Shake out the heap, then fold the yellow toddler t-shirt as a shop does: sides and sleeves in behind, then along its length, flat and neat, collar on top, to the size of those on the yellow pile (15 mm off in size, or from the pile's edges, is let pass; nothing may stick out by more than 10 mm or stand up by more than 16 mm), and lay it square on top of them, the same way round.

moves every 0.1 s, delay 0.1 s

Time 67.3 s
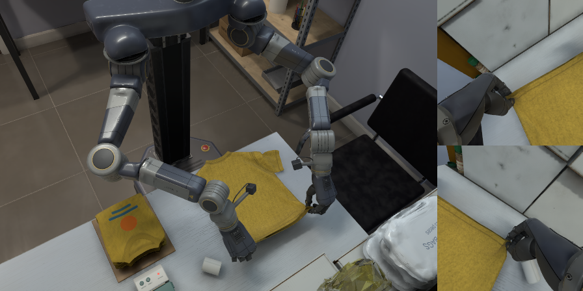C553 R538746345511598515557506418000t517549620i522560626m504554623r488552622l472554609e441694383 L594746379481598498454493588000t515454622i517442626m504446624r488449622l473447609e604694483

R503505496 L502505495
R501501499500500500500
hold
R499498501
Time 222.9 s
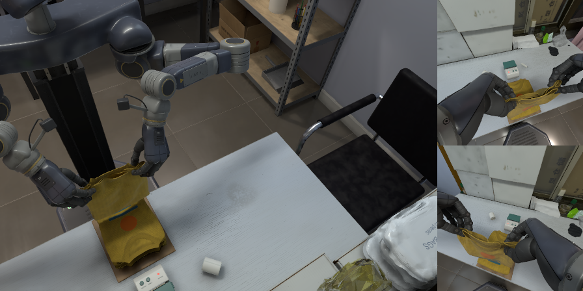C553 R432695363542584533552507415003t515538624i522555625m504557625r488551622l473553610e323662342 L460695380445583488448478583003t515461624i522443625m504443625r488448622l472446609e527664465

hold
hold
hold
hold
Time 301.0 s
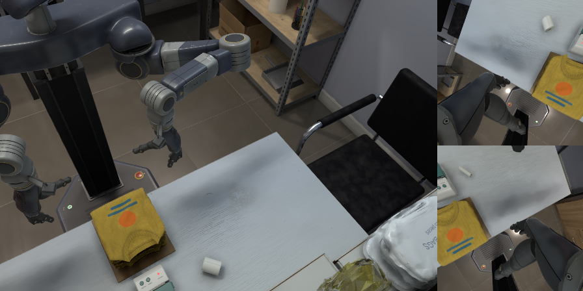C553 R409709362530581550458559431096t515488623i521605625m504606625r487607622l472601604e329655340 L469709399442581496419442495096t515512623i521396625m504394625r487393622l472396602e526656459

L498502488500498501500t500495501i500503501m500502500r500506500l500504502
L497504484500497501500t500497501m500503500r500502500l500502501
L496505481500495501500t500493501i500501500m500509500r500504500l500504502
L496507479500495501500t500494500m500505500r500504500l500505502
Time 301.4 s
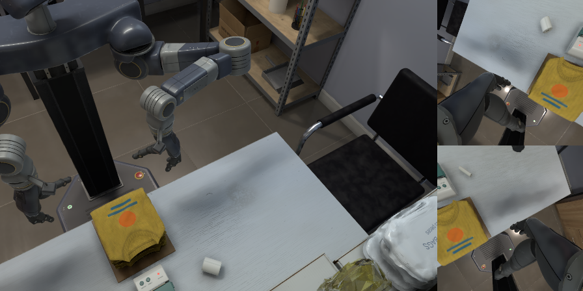C553 R409708362530581550458559431096t515488623i521605625m504606625r487607622l472601604e329655340 L469710394441580495420441493096t515509624i521399626m504395625r487398622l472399604e526657455

L496508477499495501500t500491500i500505499m500508500r500508500l500505503
L497509476499494501500t500496500i500505499r500510500l500505503
L497511476500493501500t500492500i500506498m500508500r500511500l500509503
L497513475500493502500t500495500i500508499m500512500r500510500l500509502
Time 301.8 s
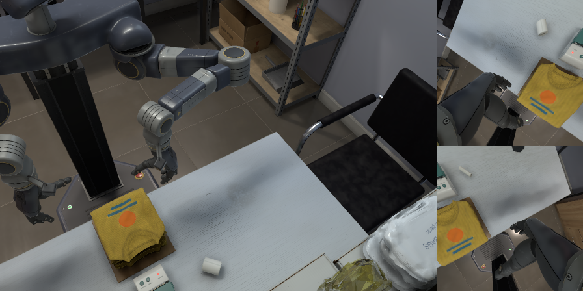C553 R409709362530581550458559431096t515488623i521605625m504606625r487607622l472601604e329655340 L467713383440579489422439486079t515500624i521407626m504405625r487406622l472404607e525659445

L498514475499493501500t500492500i500510500m500512500l500506501e496506482
L498514477499494501500t500488500i500511500m500511500r500505500l500506499e496505484
L499514478499494501500t500495500i500502500m500499500r500504500l499501498
L499514479499494501500i500502500m500502500l499495498
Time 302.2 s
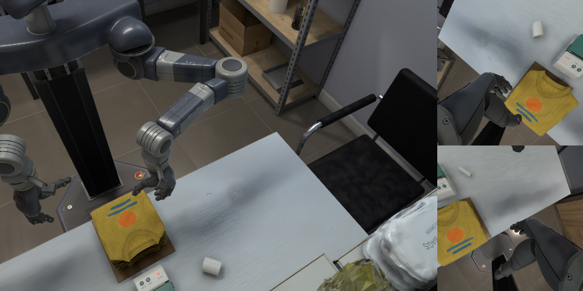C553 R409708362530581550458559431096t515488623i521605625m504606625r487607622l472601604e329655340 L467720372439578483425437479057t515491624i521418626m504419625r487416622l473418611e523662437

L499514481500494501500t500494500i500505500m500505500r500508500l499501499
L500512483500496501500t500489500i500509500m500511500r500505500l500505500
L500512485499498501500i500505500m500505500r500505500
L500511488499499500500t500496500i500504500m500504500r500504500l500505500
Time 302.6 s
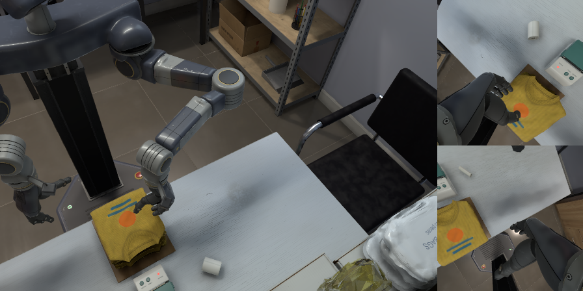C553 R409709362530581550458559431096t515488623i521605625m504606625r487607622l472601604e329655340 L466726362440577478428436473044t515483625i521424626m504424625r487423622l472420609e520666430

R500499502 L500509492m500501500l500505500
L500508496t500495499i500505499m500503499
L499507499t500498500i500502500m500501500
L498507500t500501500i500499500
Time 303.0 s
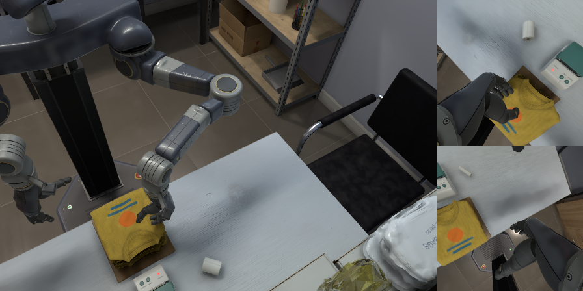C553 R409708362530581550458559431096t515488623i521605625m504606625r487607622l472601604e329655340 L467730358440576477429436473034t515478624i521429625m504428625r487427622l472426609e519669427

L497507499t500502500i500499500e498500496
L497506499i500499500
L497505499
L496504499
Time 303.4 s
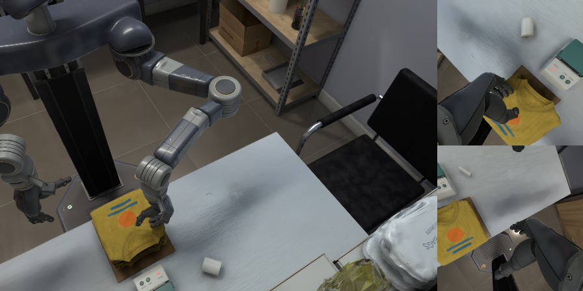C553 R409708362530581550458559431096t515488623i521605625m504606625r487607622l472601604e329655340 L466734357440577477429436472034t515478624i521429625m504428625r487427622l472426609e519670426

L497502500
hold
hold
L500500501500499500500
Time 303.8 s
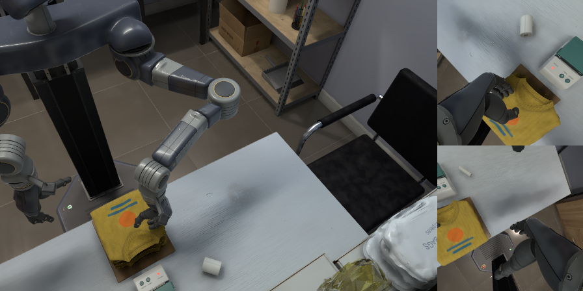C553 R409708362530581550458559431096t515488623i521605625m504606625r487607622l472601604e329655340 L464735357440576477429436473034t515478624i521429625m504428625r487427622l472426609e518671425

hold
L500496501
L500492501
L500490501
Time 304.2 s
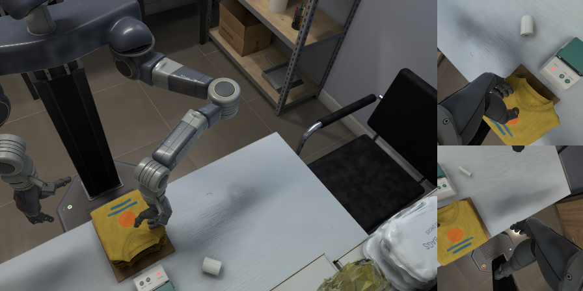C553 R409708362530581550458559431096t515488623i521605625m504606625r487607622l472601604e329655340 L465734357440577477429436472034t515478624i521429625m504428625r487427622l472426609e518670425

L500489502
L498491508
L495493514
L493495520
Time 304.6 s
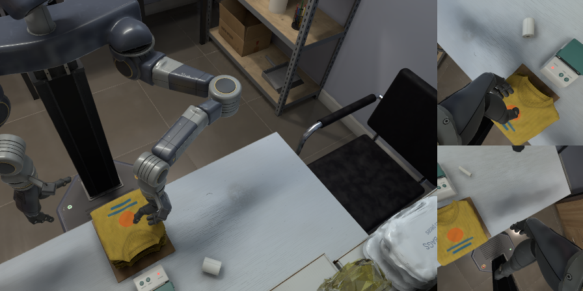C553 R409708362530581550458559431096t515488623i521605625m504606625r487607622l472601604e329655340 L464731358440577477429436472034t515478624i521429625m504428625r487427622l472426609e519669426

L491498524e505497510
L492501521
L494503515
L496505509500500500500
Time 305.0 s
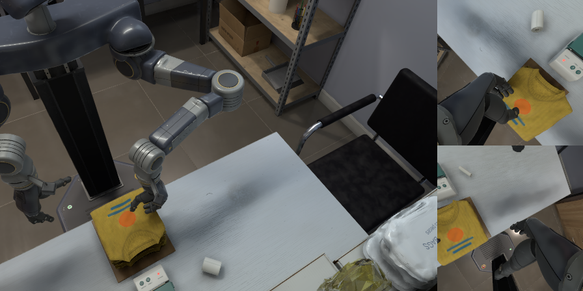C553 R409708362530581550458559431096t515488623i521605625m504606625r487607622l472601604e329655340 L461730367440577477429436472034t515478624i521429625m504428625r487427622l472426609e521668430

L497506504
L497507501
L497507500
L497506499
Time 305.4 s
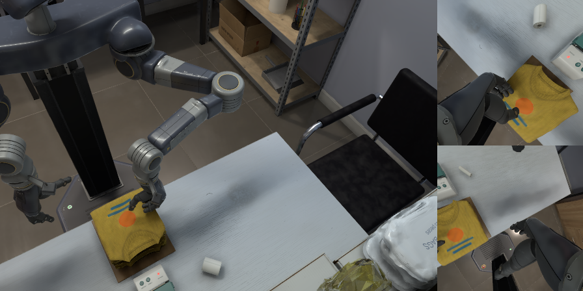C553 R409708362530581550458559431096t515488623i521605625m504606625r487607622l472601604e329655340 L459733369440577477429436472034t515478624i521429625m504428625r487427622l472426609e521669431

L496505498
L497504499
L498502500
L499501500
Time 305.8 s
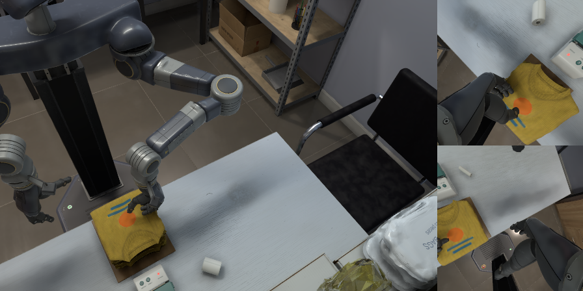C553 R409708362530581550458559431096t515488623i521605625m504606625r487607622l472601604e329655340 L458735368440577477429436472034t515478624i521429625m504428625r487427622l472426609e520671429

L499499500
L500496501
L500493501
L500490501
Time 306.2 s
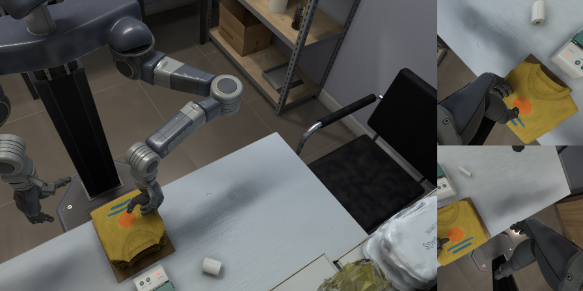C553 R409708362530581550458559431096t515488623i521605625m504606625r487607622l472601604e329655340 L458734368440577477429436472034t515478624i521429625m504428625r487427622l472426609e520671429

L500489502
L500493502
L500498501
Le500496499
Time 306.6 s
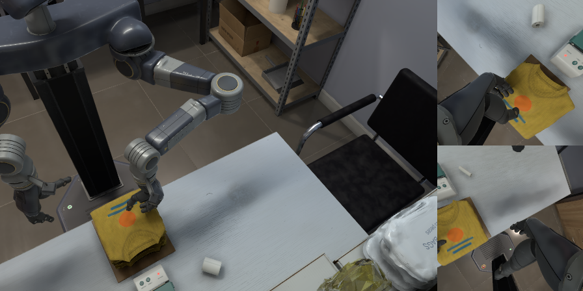C553 R409708362530581550458559431096t515488623i521605625m504606625r487607622l472601604e329655340 L458731368440577477429436472034t515478624i521429625m504428625r487427622l472426609e520669429

hold
hold
L500495503500501500500t500502500i500498500m500498500r500499500l500498500
L500490505500502499500t500505500i500495500m500495500r500496500l500495500
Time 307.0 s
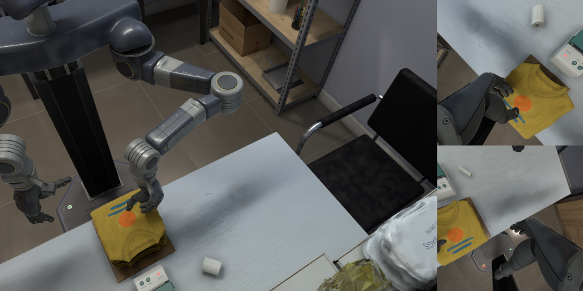C553 R409708362530581550458559431096t515488623i521605625m504606625r487607622l472601604e329655340 L458731368440577477429436472034t515478624i521428625m504428625r487427622l472426609e520668429

L500486506500502499500i500496500m500496500
L500485506500503499500t500504500i500497500m500497500r500496500l500496500
L501485508500504499500t500505500i500496500m500496500r500496500l500496500
L502486510500504499500
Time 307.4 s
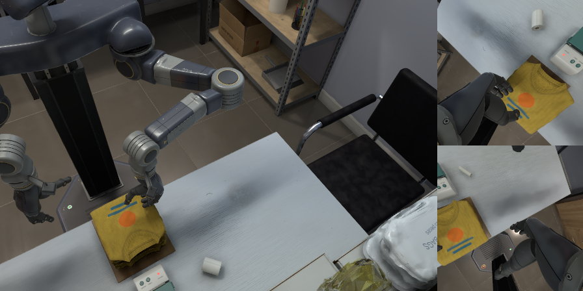C553 R409708362530581550458559431096t515488623i521605625m504606625r487607622l472601604e329655340 L458725370440578479427437475044t515483624i521424625m504423625r487423622l472420609e520665430

L503486512500505499500t500507500i500493500m500493500r500493500l501496500
L503485514500505499500t500503500i500497500m500497500r500496500
L504486516500505499500t500508500i500492500m500492500r500492500l501495500
L505486517500506499500t500503500i500497500m500497500r500497500l500496500
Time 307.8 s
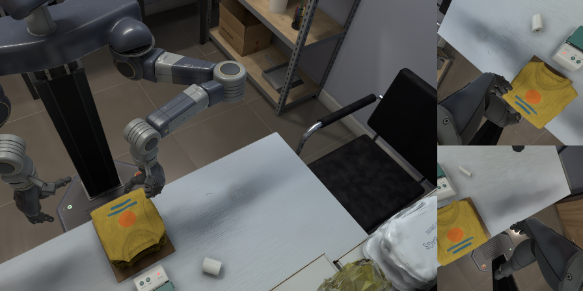C553 R409708362530581550458559431096t515488623i521605625m504606625r487607622l472601604e329655340 L460719376440579484424438480056t515489624i521418625m504417625r487417622l473416609e522662434

L506486518501506499500t500510500i500490500m500490500r500491500l499491498e504489515
L507487519501505499500t500503500i500497500m500497500r500497500l500499500
L508488520500505499500t500510500i500490500m500490500r500490499l500492497
L508490521500505499500t500504500i500497500m500496500r500496499l500496498
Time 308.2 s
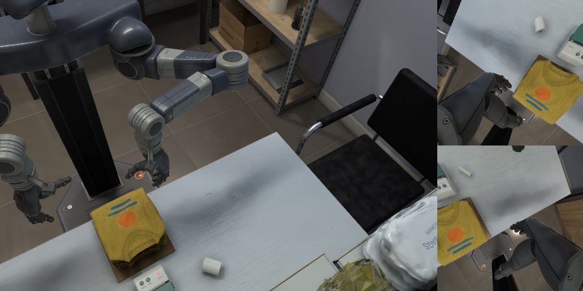C553 R409708362530581550458559431096t515488623i521605625m504606625r487607622l472601604e329655340 L463713384441580489422440486072t515497624i521409626m504409625r487409622l472409609e524658441

L508492520500505499500t500509500i500493500m500491500r500491500l500491496
L508493520500505500500t500504500m500496500r500496500l500496498
L508494519500504500500t500507499i500494500m500492500r500493500l500494497
L508496517501504499500i500495499m500496499l500497498
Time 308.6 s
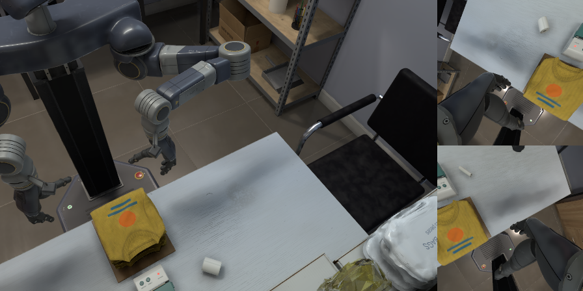C553 R409708362530581550458559431096t515488623i521605625m504606625r487607622l472601604e329655340 L466709393441580493420440492090t515506624i521401626m504401626r487400622l472400605e525657451

L507498515501503499500t501506499i500495499m500494500r500494500l500496498
L505499513500502500500i500497499
L502499507500501500500
L500499503
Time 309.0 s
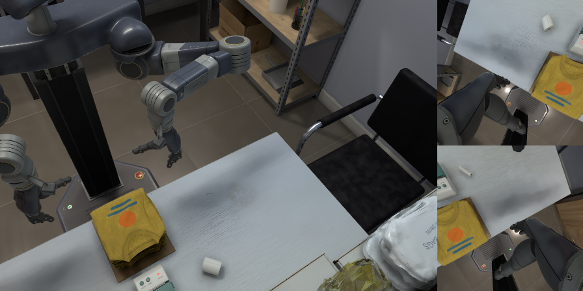C553 R409708362530581550458559431096t515488623i521605625m504606625r487607622l472601604e329655340 L469709399441581496420441495096t515512623i521396625m504394626r487393622l472396602e526658459

hold
hold
L502502496500498500500t499498501i500501501m500502500r500502500l500501501
L504504492500496499500t499496501i500504501m500504499r500504500l500503502
L504506490500494499500t500492502i500501500m500501500r500504500
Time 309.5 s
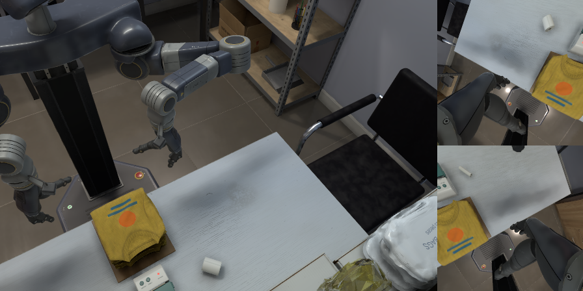C553 R409708362530581550458559431096t515488623i521605625m504606625r487607622l472601604e329655340 L470709398441581496419441494096t515512623i521395624m504394626r487394622l472396602e526658459

L503508488500493500500t500488502i500503501m500501500r500505500l500503502
L503510485500492500500t500497500i500503500r500504500l500503502e500499490
L504511484500490499500t500499501i500504501m500503500r500505500l500504502e499499487
L503513484500490499500t500503500i500503500r500503500l500502501
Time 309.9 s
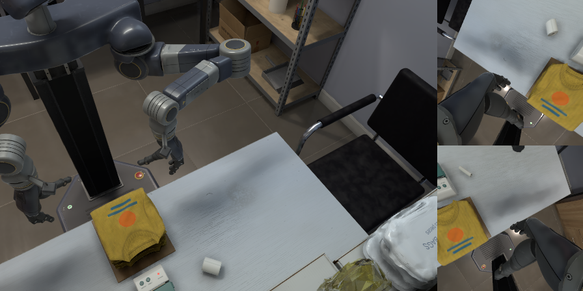C553 R409708362530581550458559431096t515488623i521605625m504606625r487607622l472601604e329655340 L472713392442581490420441485090t515503625i521399626m504396625r487400622l472400605e526658455

L502516483500490499500t500496500i500505500m500508500r500505500l500505502
L502517482499489499500t500493499m500512500r500505500
L501518483499489499500t500493499i500507500m500512500r500505500l500505502
L500518484500489500500t500493499i500504500m500505500r500505500l500503501
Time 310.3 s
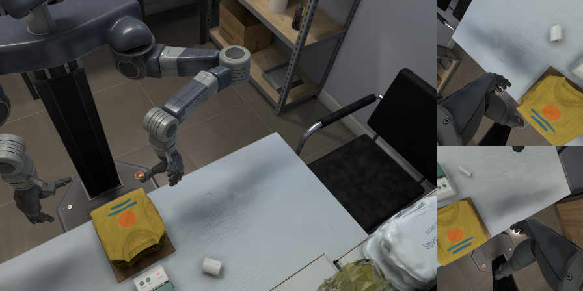C553 R409708362530581550458559431096t515488623i521605625m504606625r487607622l472601604e329655340 L473720384446582481423442473079t515499625i521405626m504405625r487406622l473408608e526661448

L499518485500489500500t500497500i500504500m500505500r500505500l500502500
L498519485500493499500t500497500i500504500r500505500l500501500e496506483
L497519486500497499500i500504500
L496518487t500499500i500499500
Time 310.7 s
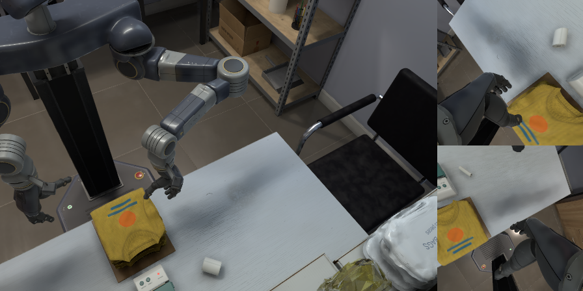C553 R409708362530581550458559431096t515488623i521605625m504606625r487607622l472601604e329655340 L473728376449582474427443462066t515493625i521411626m504413625r487412622l474414610e524665441

L495517489t500495500i500502500m500502500
L495515491t500499500m500501500
L496512493t500496500m500501500
L496507495t500502500m500499500
